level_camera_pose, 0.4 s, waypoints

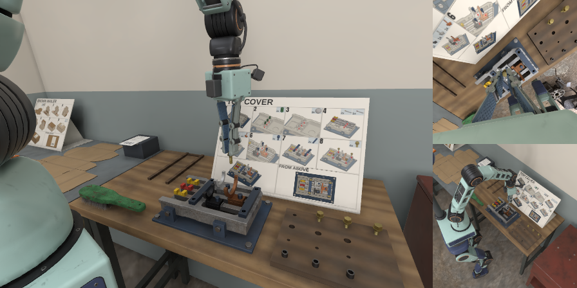R 23 195 516, 0 100 -1, 61 -1 -79, 12. Base. Camera 360, -2 34 94, 100 6 0
R506549379500600499561499421012 B500500500

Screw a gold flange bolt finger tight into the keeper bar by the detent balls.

R492558385499600499591500459008
